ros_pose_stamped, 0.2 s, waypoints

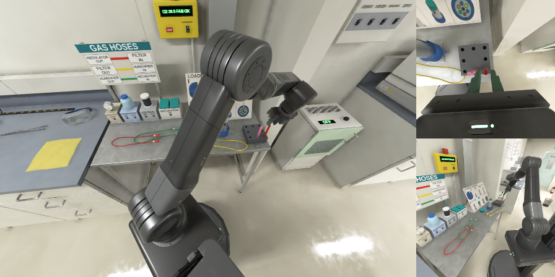R 37 -641 159, 27 -20 -94, -60 -80 0, 22. Base. Camera -115 -55 664, 46 -43 -78, -68 -73 0
pose: {position: {x: 0.0368, y: -0.6407, z: 0.1590}, orientation: {x: 0.935, y: -0.309, z: 0.165, w: 0.054}}
gripper: {position: 0.0224}
base: {forward: 0.0000, left: 0.0000, turn_left: 0.000}

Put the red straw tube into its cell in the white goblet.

pose: {position: {x: 0.0375, y: -0.6401, z: 0.1504}, orientation: {x: 0.935, y: -0.309, z: 0.165, w: 0.055}}
base: {forward: 0.0001, left: 0.0000, turn_left: 0.000}
